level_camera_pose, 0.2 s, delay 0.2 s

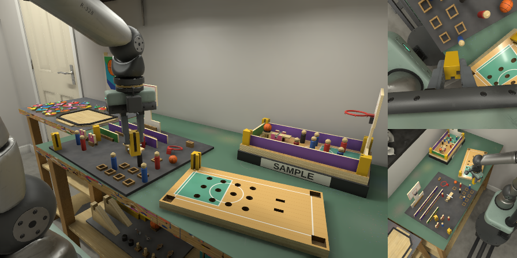R -150 220 557, 0 100 0, 90 0 44, 23. Base. Camera 1221, 0 33 94, 100 -1 0
R462555389500600500590500544023 B500500500

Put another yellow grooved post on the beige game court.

R481559375500600500551500586000
